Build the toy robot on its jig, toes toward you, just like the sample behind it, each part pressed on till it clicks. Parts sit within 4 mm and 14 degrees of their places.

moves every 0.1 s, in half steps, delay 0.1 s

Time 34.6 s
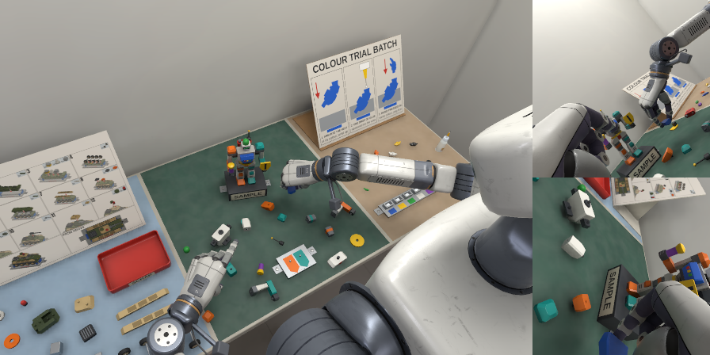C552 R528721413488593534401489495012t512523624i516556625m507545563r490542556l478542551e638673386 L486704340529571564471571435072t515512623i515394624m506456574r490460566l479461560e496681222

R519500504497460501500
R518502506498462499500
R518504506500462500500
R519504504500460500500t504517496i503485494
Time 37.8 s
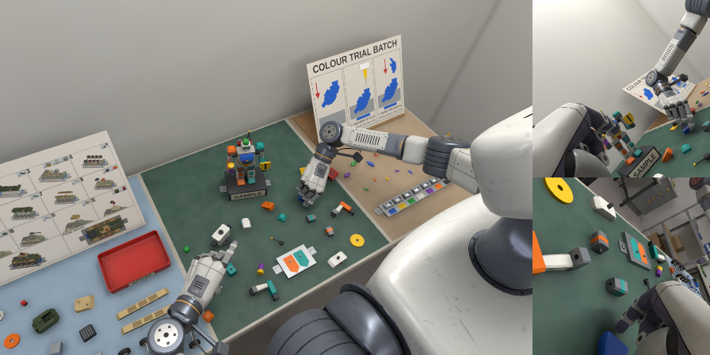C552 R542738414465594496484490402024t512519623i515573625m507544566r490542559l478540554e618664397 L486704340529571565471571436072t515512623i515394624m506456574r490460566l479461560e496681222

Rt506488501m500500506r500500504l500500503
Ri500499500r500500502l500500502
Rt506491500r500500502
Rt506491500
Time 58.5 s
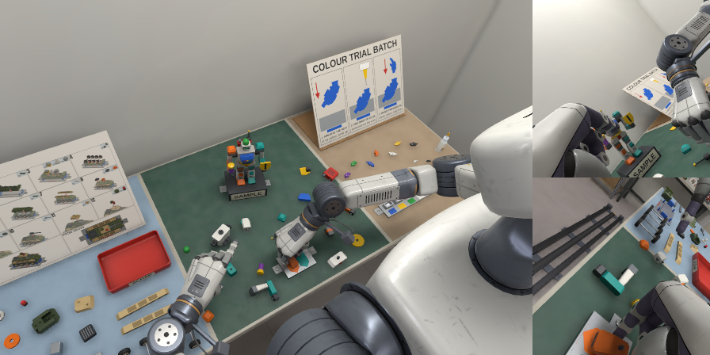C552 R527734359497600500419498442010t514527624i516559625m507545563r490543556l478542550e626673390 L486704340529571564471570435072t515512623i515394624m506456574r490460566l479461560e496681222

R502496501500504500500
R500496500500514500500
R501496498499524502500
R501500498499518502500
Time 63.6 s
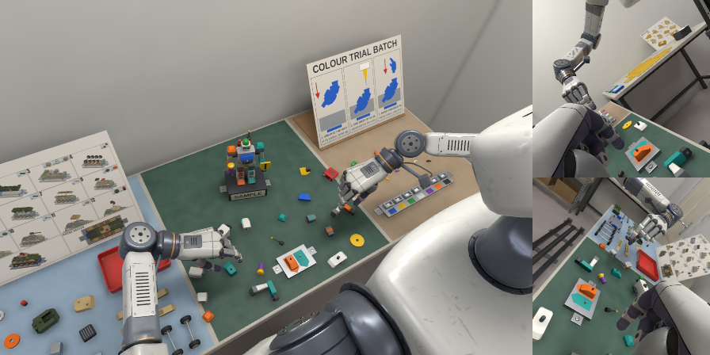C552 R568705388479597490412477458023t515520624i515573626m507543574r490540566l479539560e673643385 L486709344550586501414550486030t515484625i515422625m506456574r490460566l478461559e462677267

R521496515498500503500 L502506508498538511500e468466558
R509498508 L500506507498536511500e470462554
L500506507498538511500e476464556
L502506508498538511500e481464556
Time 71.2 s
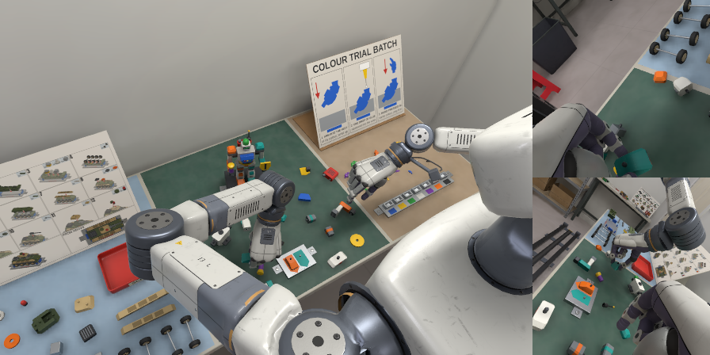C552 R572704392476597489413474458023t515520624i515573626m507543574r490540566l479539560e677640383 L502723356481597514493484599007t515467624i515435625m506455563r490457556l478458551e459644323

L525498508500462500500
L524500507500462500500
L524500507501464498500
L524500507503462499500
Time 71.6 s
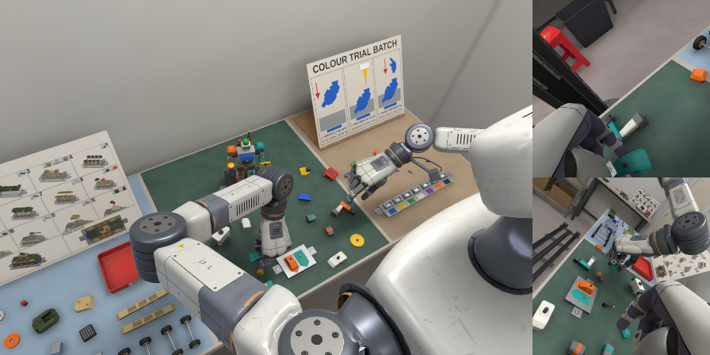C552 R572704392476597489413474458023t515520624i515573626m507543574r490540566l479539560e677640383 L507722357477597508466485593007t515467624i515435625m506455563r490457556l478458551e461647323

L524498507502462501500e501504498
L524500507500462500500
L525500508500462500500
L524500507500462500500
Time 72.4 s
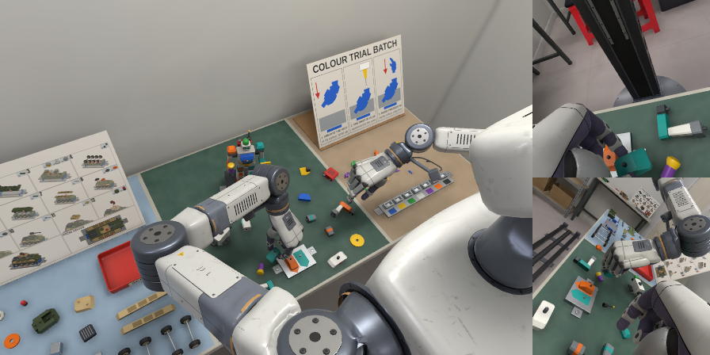C552 R572704392476597489413474458023t515520624i515573626m507543574r490540566l479539560e677640383 L517722360477597495421484560007t515467624i515435625m506455563r490457556l478458551e461651320

L524502507501462498500
L524502507503462499500e494504490
L522502506502462501500
L521500508500462500500
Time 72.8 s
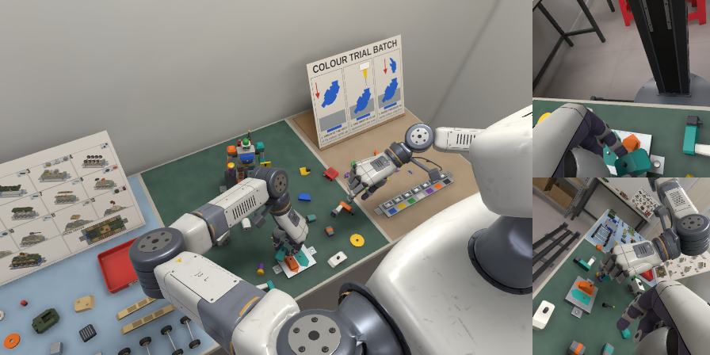C552 R572704392476597489413474458023t515520624i515573626m507543574r490540566l479539560e677640383 L522723361479597489408484535007t515467624i515435625m506455563r490457556l478458551e461653318

L521502508501462498500
L522504506501462498500
L520504505500462500500
L519504507500462500500
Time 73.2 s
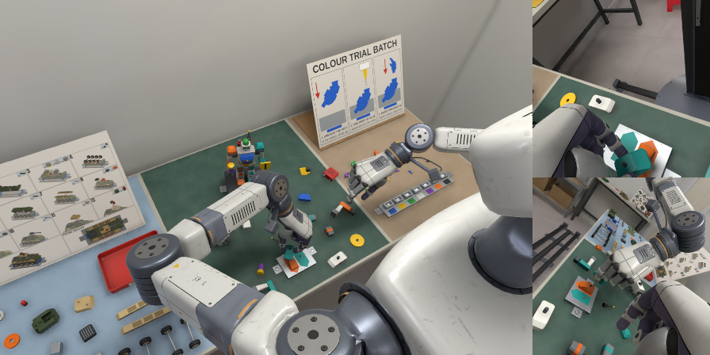C552 R572704392476597489413474458023t515520624i515573626m507543574r490540566l479539560e677640383 L527723363483597484402484507007t515467624i515435625m506455563r490457556l478458551e460655316

L519504507500462500500
L520506505502462501500
L519506504502462501500e495506488
L516510505501462498500e495506488
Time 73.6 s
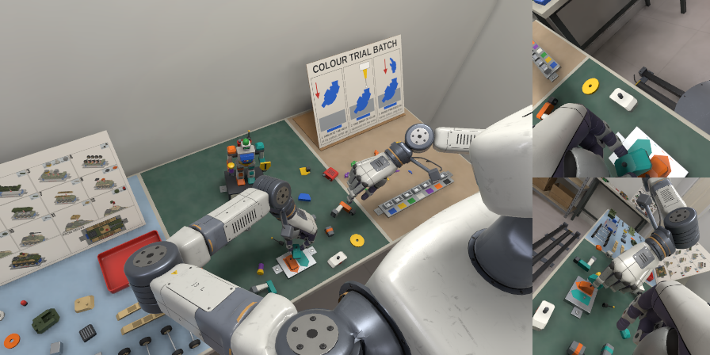C552 R572704392476597489413474458023t515520624i515573626m507543574r490540566l479539560e677640383 L531724364488597479404483479007t515467624i515435625m506455563r490457556l478458551e459657313

L516514505501464498500
L512524503500470500500
L508532502500476500500
L503532502
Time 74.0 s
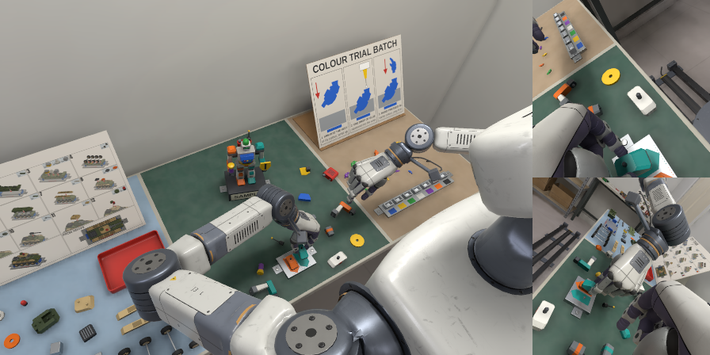C552 R572704392476597489413474458023t515520624i515573626m507543574r490540566l479539560e677640383 L535727365493597477411484457007t515467624i515435625m506455563r490457556l478458551e459660310

L500524500502496501500
L500514500
hold
hold
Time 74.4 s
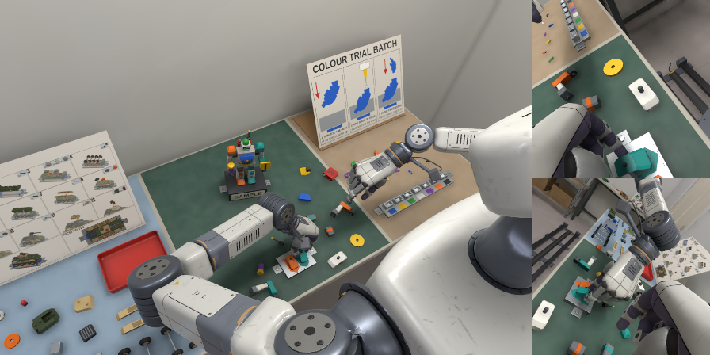C552 R572704392476597489413474458023t515520624i515573626m507543574r490540566l479539560e677640383 L535733365495597477415484450007t515467624i515435625m506455563r490457556l478458551e460662309

hold
L498500499503498495500
L497500498506496490500
L497500498507496492500
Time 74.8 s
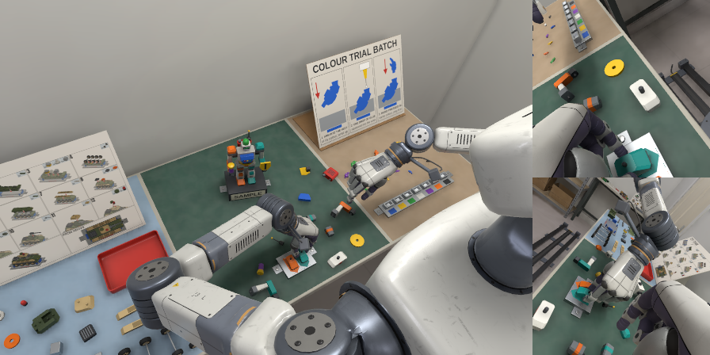C552 R573704392476597489413474458023t515520624i515573626m507543574r490540566l479539560e677640383 L535733365497598479415486449007t515467624i515435625m506455563r490457556l478458551e460663308

L498502499
L500504500
R502500501 L500506500
L500508500
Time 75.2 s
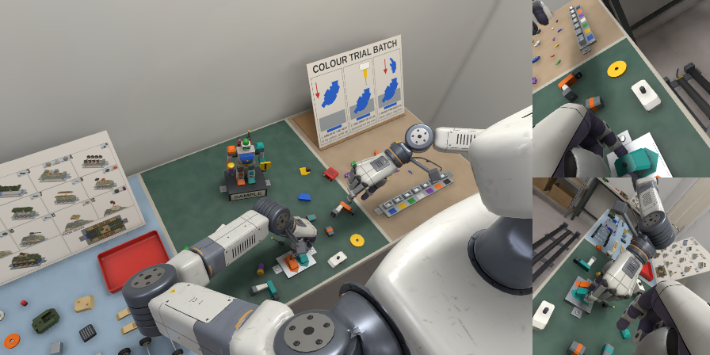C552 R572704392476597489413474458023t515520624i515573626m507543574r490540566l479539560e677640383 L535733365500598481416490447007t515467624i515435625m506455563r490457556l478458551e459663306

L500506500
hold
hold
L500508500
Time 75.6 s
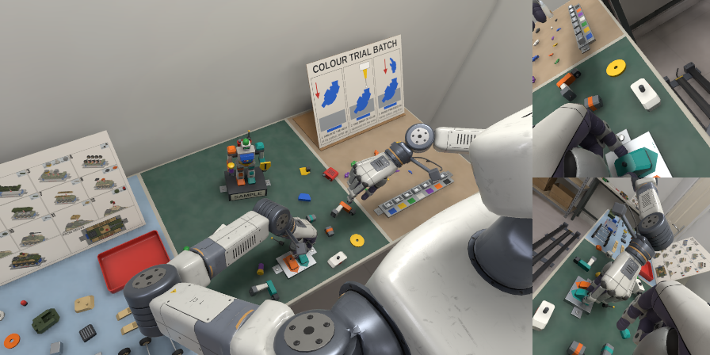C552 R573704392476597489413474458023t515520624i515573626m507543574r490540566l479539560e677640383 L535734365500598481416490447007t515467624i515435625m506455563r490457556l478458551e459664306

L500514500
L500516500498502499500
L498518499t501480493i503520493
L499518497500502500500t502476491i504523491
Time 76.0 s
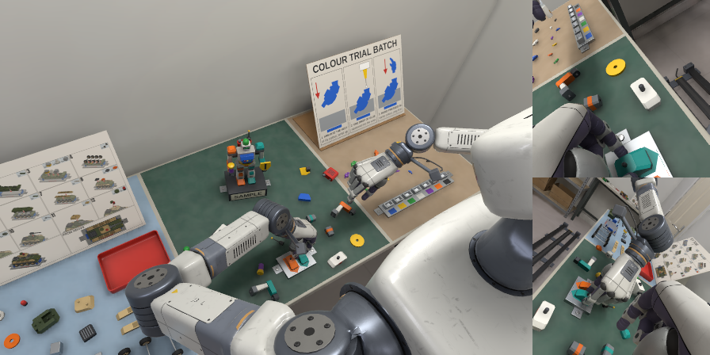C552 R573703392476597489413474458023t515520624i515573626m507543574r490540566l479539560e677640383 L535735365500598481415490448007t516467624i515436625m506455563r490457556l478458551e460664306

Lt502472489i505527489
L499510497t502469486i505530487
L499502497500498500500t503466484i507532485
L498496499t504465483i507534484
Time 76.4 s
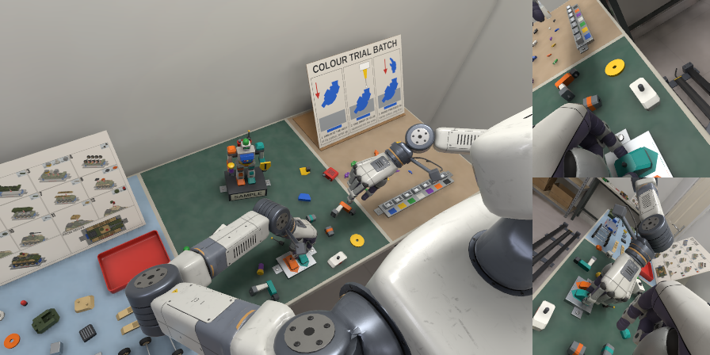C552 R573704392476597489413474458023t515520624i515573626m507543574r490540566l479539560e677640383 L535735365500598481415490448007t516467624i515436625m506455563r490457556l478458551e460664306

L498494499500498500500
Lt503468486i506532486
Lt502476491i505525491m500499499r500499499
Lt501484495i503518494l500499499
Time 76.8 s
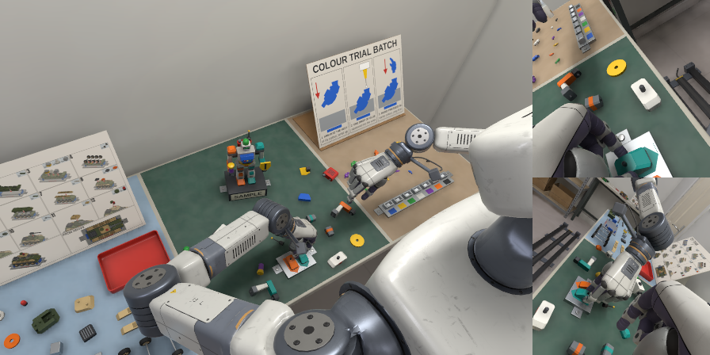C552 R573704392476597489413474458023t515520624i515573626m507543574r490540566l479539560e677640383 L535734365500598481416490447006t516466624i515435625m506455563r490457556l478458551e459664305

hold
L501498498t504484495
L501496498m500501501l501501500
L500492500
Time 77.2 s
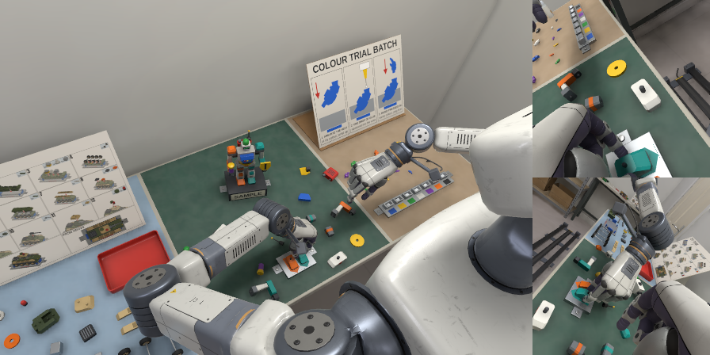C552 R573704392476597489413474458023t515520624i515573626m507543574r490540566l479539560e677640383 L535734365500598481416490447008t515467624i515435625m506454562r490457555l478457550e459664305

L499490502
L499490502i502517494
L500494500
hold
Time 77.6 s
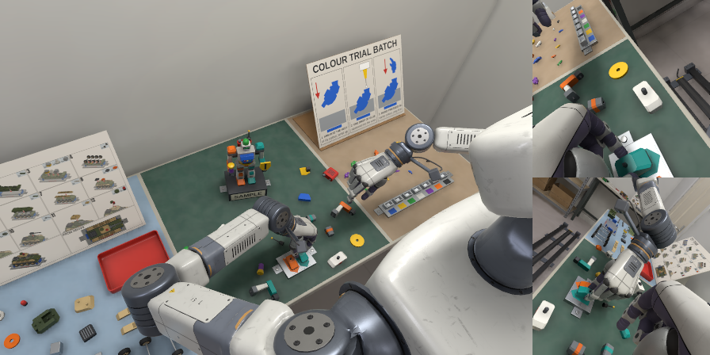C552 R573704392476597489413474458023t515520624i515573626m507543574r490540566l479539560e677640383 L535732365500598481416490447007t516468624i515436625m507455562r490457555l478458550e459663305

hold
L500504500498506499500
L502508501498510499500
L502506501
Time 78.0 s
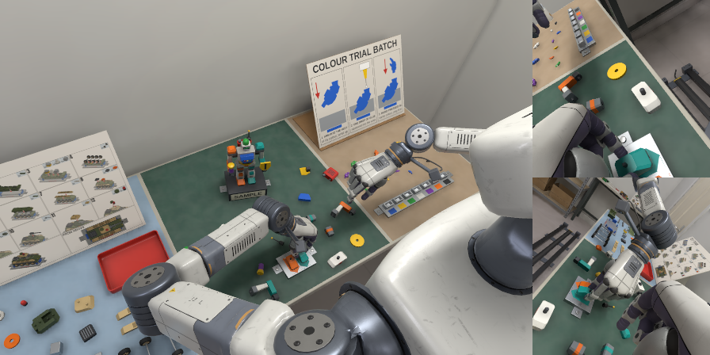C552 R573704392476597489413474458023t515520624i515573626m507543574r490540566l479539560e677640383 L535732365500598480414490450007t516468624i515436625m507455562r490457555l478458550e459663306

L500504500
L501506498
L501508498
L500506500
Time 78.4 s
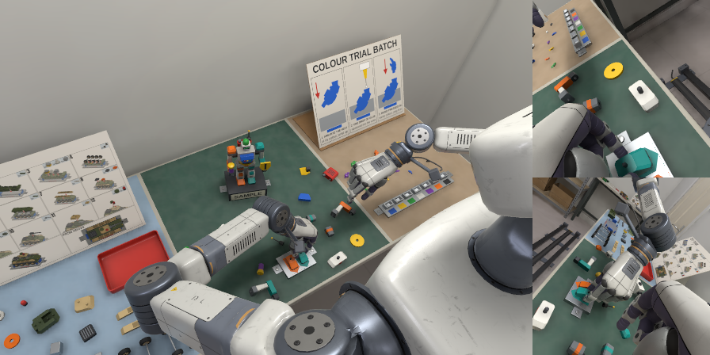C552 R573704392476597489413474458023t515520624i515573626m507543574r490540566l479539560e677640383 L535733365499598480414489451007t516468624i515436625m507455563r490457555l478458550e460663306

L500506500
L500504500
hold
Lt502481494i503519494r500500501l500500501
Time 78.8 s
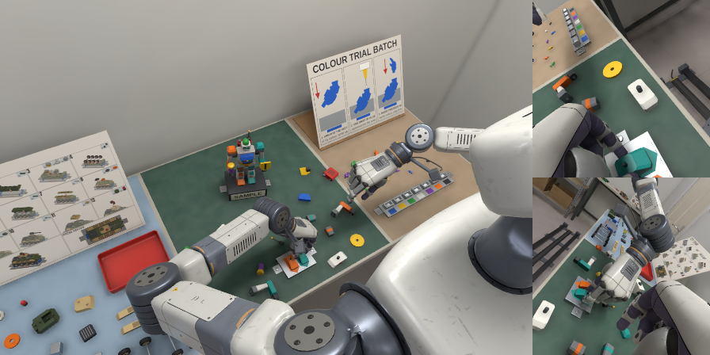C552 R573704392476597489413474458023t515520624i515573626m507543574r490540566l479539560e677640383 L535734365499598480414489451007t516467624i515435625m507455563r490457555l478458550e460664306

Lt502483495i503517495
L500502500
L500508500500502500500
L500514500500504500500
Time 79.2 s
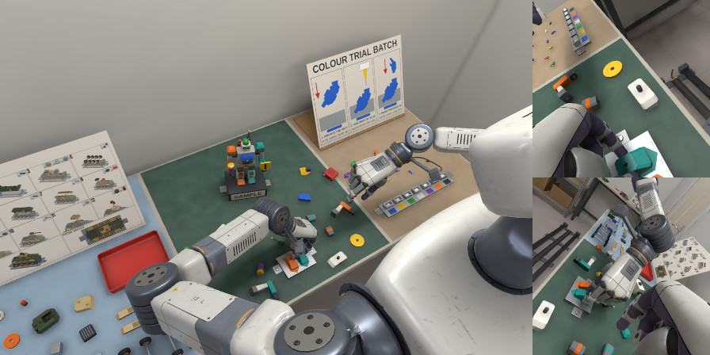C552 R573704392476597489413474458023t515520624i515573626m507543574r490540566l479539560e677640383 L535735365499598480413489451007t517467625i515435626m507455563r490457556l478458551e460664306

L501520498t501482493i503520493
L499524497500502500500t501478492i504523492
Lt500474489i504525490
L498520496t500470487i504528488
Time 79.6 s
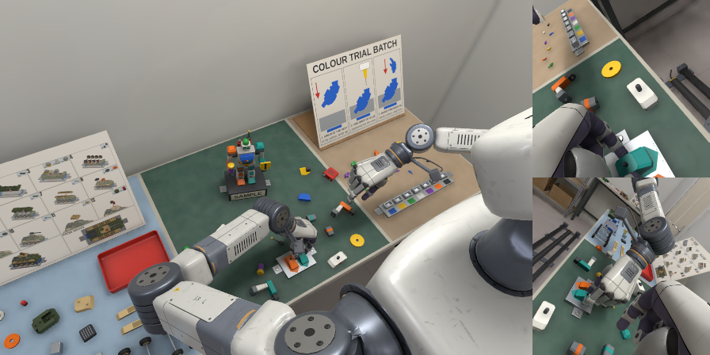C552 R573703392476597489413474458023t515520624i515573626m507543574r490540566l479539560e677640383 L535735365499598481413490452007t519468624i516437625m507455563r490457556l478458551e461664307

L499510495t501467485i506530486
L499500495500498500500t501464483i506533483
L500496496i505534483
L499492497500498500500t503465483
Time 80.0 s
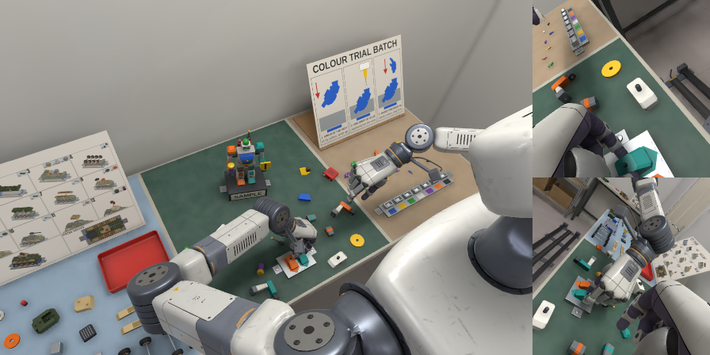C552 R573704392476597489413474458023t515520624i515573626m507543574r490540566l479539560e677640383 L535735365499598480413489452006t517467624i515436625m506455563r490457556l478458551e460664307

hold
hold
L501496498t502473489i504527489
L501498498t500490497i501510497e499494506
Lt499501500i499499500
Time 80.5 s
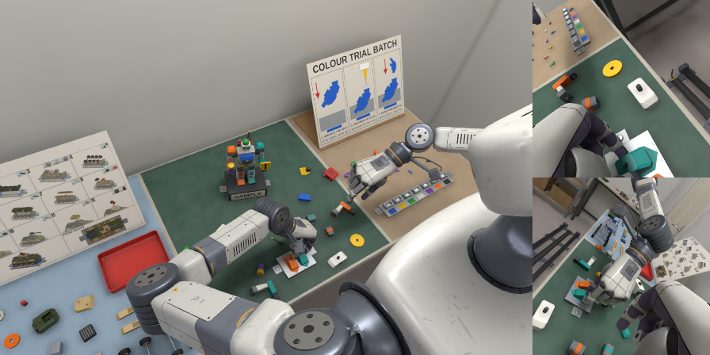C552 R573704392476597489413474458023t515520624i515573626m507543574r490540566l479539560e677640383 L535735365499598480414490451006t518467624i518436626m506455563r490457556l478458551e460664306

Lt499503500i496497500
L500494500t500505500i498495500
L499486502t500509500i498495500m500501505r500502503l501502502
L500474504t500510500i499497499m500501506r500501503l500501503
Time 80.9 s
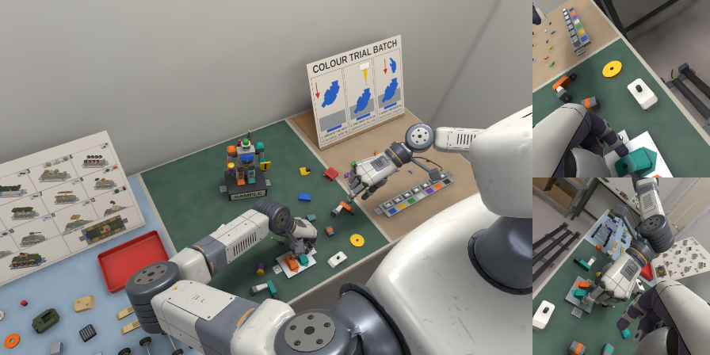C552 R573704392476597489413474458023t515520624i515573626m507543574r490540566l479539560e677640383 L535735365499598480413490451008t516467624i517433626m506455563r490457556l478458551e460664307

L498466503t499510500i500501499m500500506r500502506l501502506
L500468504t499503500i500502500m500500506r500501504
L499468506t499499500m500500505l500500503
L500478504m500501504r500500502l500500502
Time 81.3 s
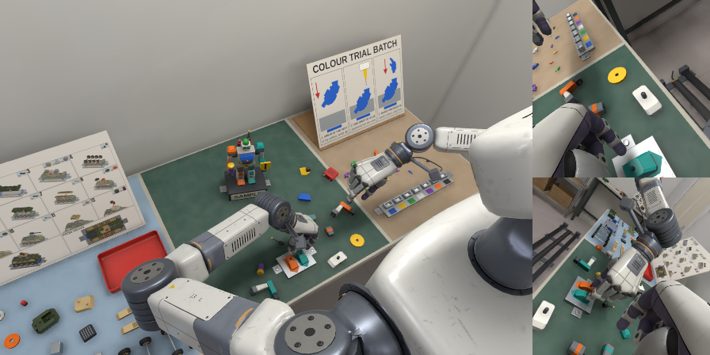C552 R573703392476597489413474458023t515520624i515573626m507543574r490540566l479539560e677640383 L535729365499598480413490451019t516478624i515431625m507456570r490459562l478461557e459661308

Lt500498500m500500502r500500502
L500500500r500500502
Lr500500502l501500501
L500498500t500506500i500494500
L501488503t500509500i500491500
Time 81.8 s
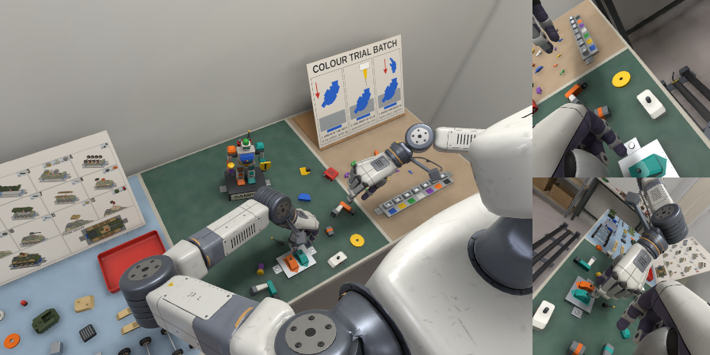C552 R573704392476597489413474458023t515520624i515573626m507543574r490540566l479539560e677640383 L535726366499598480413489451016t515475624i515431626m507457574r490459565l478461559e458660308

L498474503r500501501
L487460502505494503500
L472454500511486504500
L450464491517480507500
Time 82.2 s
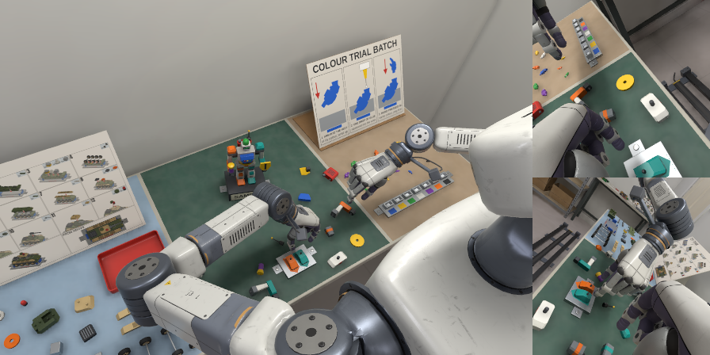C552 R573704392476596489413474458023t515520624i515573626m507543574r490540566l479539560e677640383 L534721367499598482414489450029t515484624i515423626m507456574r490460566l479461559e456658308

L430480482521474512500
L418490477521472515500
L416496476521472515500
L412502476520472517500
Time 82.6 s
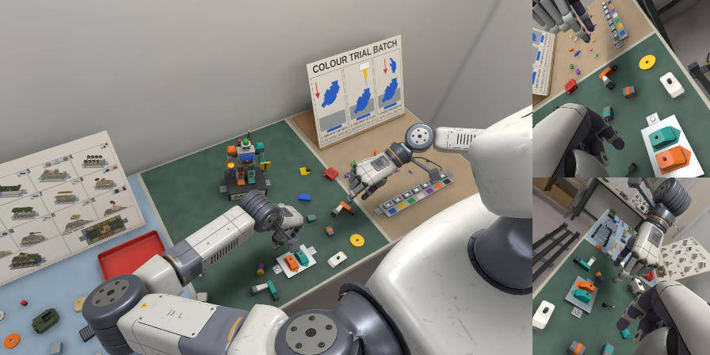C552 R572704392476596489413474458023t515520624i515573626m507543574r490540566l479539560e677640383 L520715364493600495426491434030t515484624i515422626m507456574r490460566l479461559e448654294

L409504474519472518500
L408506476518472520500e485486419
L408510476518472520500e491486425
L408512476517470522500e495488430
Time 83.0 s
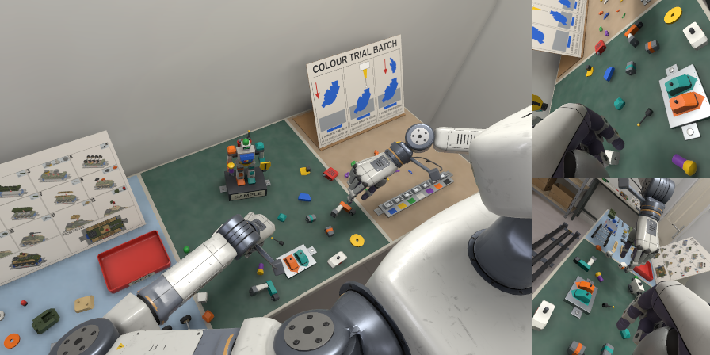C552 R573703392476596489413474458023t515520624i515573626m507543574r490540566l479539560e677640383 L500716359480598507442494419030t515484624i515422626m507456574r490460566l479461559e443651275

L410512475516470524500
L412514476514472524500
L415516478514472524500
L419520480513472526500
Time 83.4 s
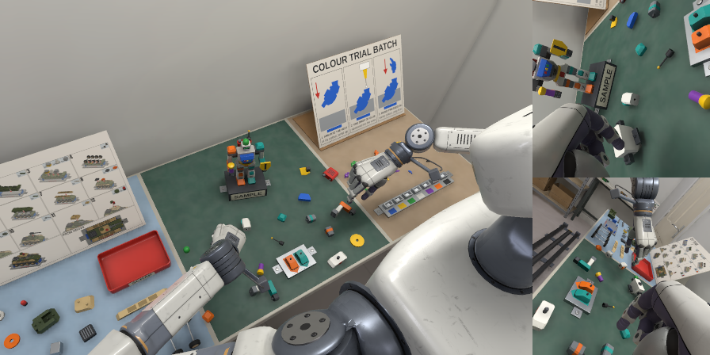C552 R573704392476596489413474458023t515520624i515573626m507543574r490540566l479539560e677640383 L480718354462592512462496408030t515484624i515422626m507456574r490460566l479461559e443649261

L429524483511474525500
L445532486507478520500
L467538492505484515500
L483536497
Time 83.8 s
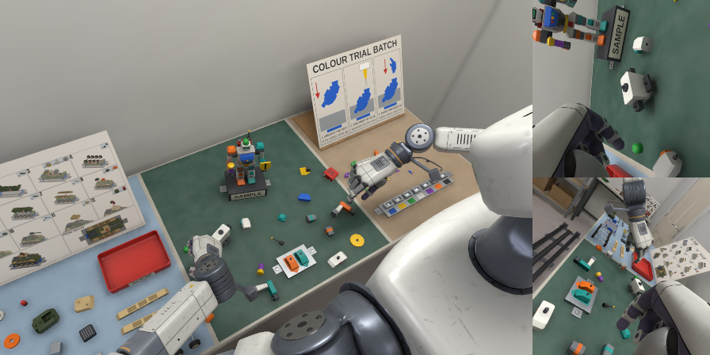C552 R573704392476597489413474458023t515520624i515573626m507543574r490540566l479539560e677640383 L464723350445583510481499402030t515484624i515422626m507456574r490460566l479461559e445652256

L496526500501498503500
L500514500
hold
hold
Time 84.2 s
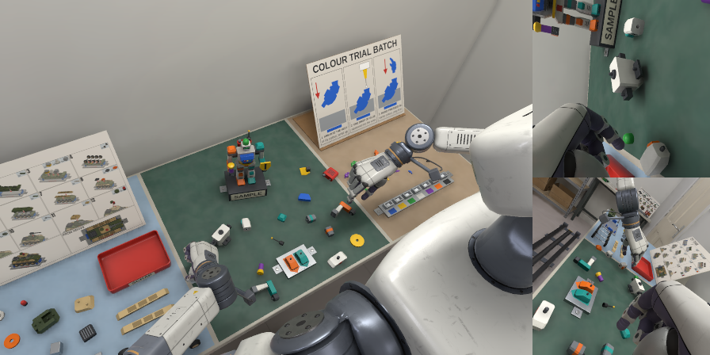C552 R573704392476597489413474458023t515520624i515573626m507543574r490540566l479539560e677640383 L462729350442581509484499401030t515484624i515422626m507456574r490460566l479461559e446655256

hold
L502520501499500497500t500495500i500505500e499504509
L502540504499500495500
L501540503t500495500i500506500
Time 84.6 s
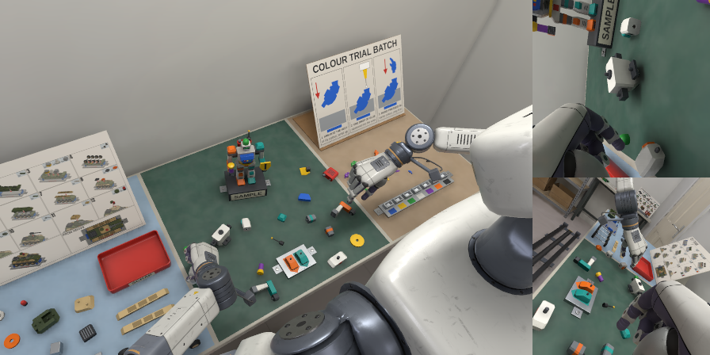C552 R573704392476597489413474458023t515520624i515573626m507543574r490540566l479539560e677640383 L462732350443582508484499401026t515482624i515425626m507456574r490460566l479461559e446656257

L502530501t500496500i500506500
L501518498t500497500i500506500
L500510500t500497500i500506500
Lt500497500i500506500
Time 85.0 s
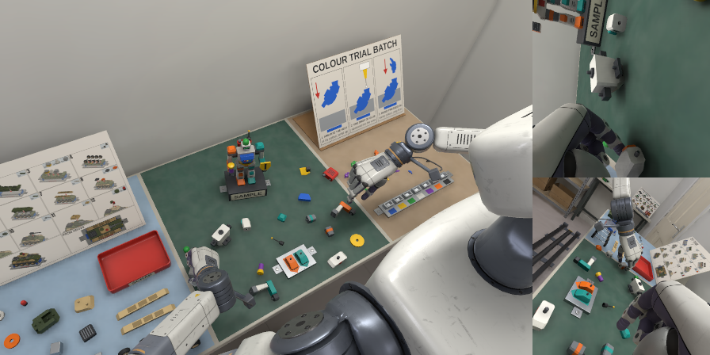C552 R573704392476597489413474458023t515520624i515573626m507543574r490540566l479539560e677640383 L462737350444582508484499401018t515477624i515432626m507456574r490460566l479461559e448659258

Lt500497500i500506500
Lt500496500i501506500
Lt500496500i501506500
Lt499500500i500503499
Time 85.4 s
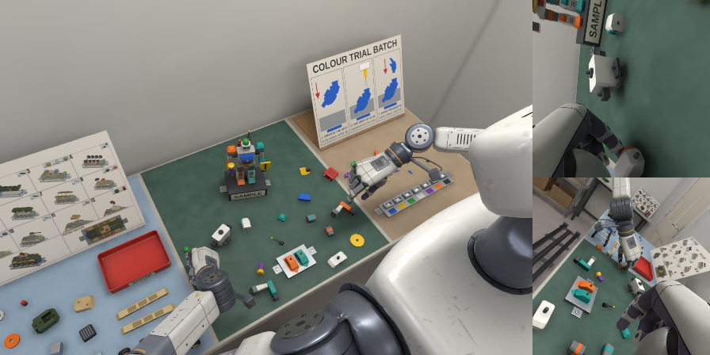C552 R573704392476597489413474458023t515520624i515573626m507543574r490540566l479539560e677640383 L462737350444583508484499401012t515474624i516438626m507456574r490460566l479461559e448659258

Lt501487497i502515495m500500499r500499498l500500499
Lt503473491i505526488m500500497r500500497l500500497
Lt504463485i507533482r500500497
Lm500500497r500500497l501500497
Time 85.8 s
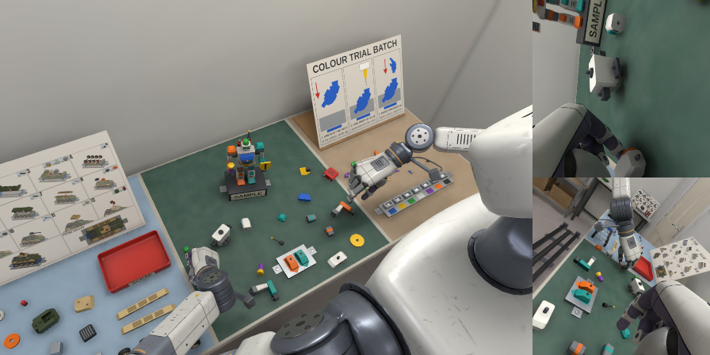C552 R573704392476597489413474458023t515520624i515573626m507543574r490540566l479539560e677640383 L462737350444583508484499401010t515473624i516441625m507456572r490460564l479461557e448659258

Lt504464484i507533482m500500497r500500497
L500498500m500500497r500500497l501499498
L500488500t504464485m500500497r500500497l500499498
L500476500
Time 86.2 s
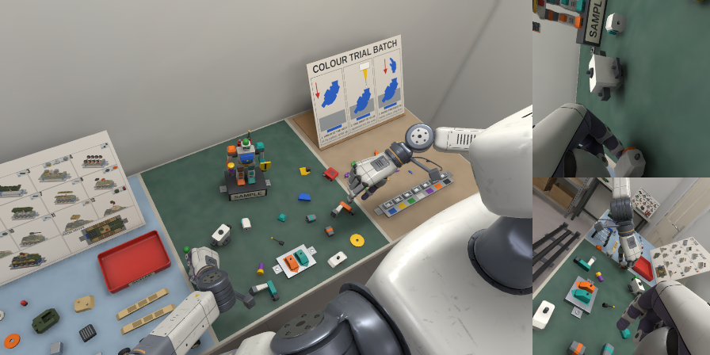C552 R573704392476597489413474458023t515520624i515573626m507543574r490540566l479539560e677640383 L462737350444583508484499401009t515472624i516441625m507456569r490460561l479460555e448659258

L503460499500502500500i507534482m500500497r500499497l500500498
L509452501500504500500
L532456505500514500500t505464485m500500497l500499498
L561470511502524501500
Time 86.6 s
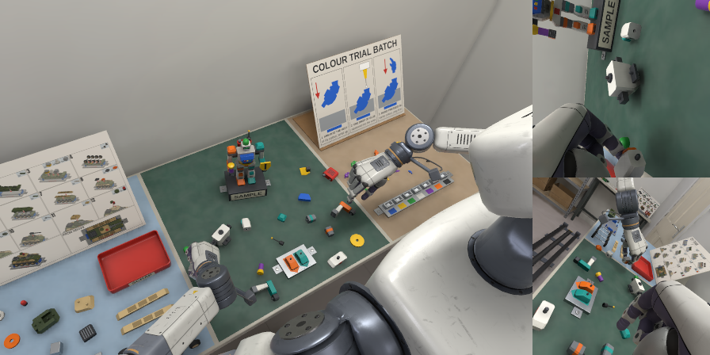C552 R573704392476597489413474458023t515520624i515573626m507543574r490540566l479539560e677640383 L464729350444582510482499402009t515472624i516441625m507456566r490459558l479460552e446655257

L578492514501530503500m500499498r500499499
L584512515499532502500e508522526
L578524514500530500500e511524528
L563530512502524501500r499499499e513526522
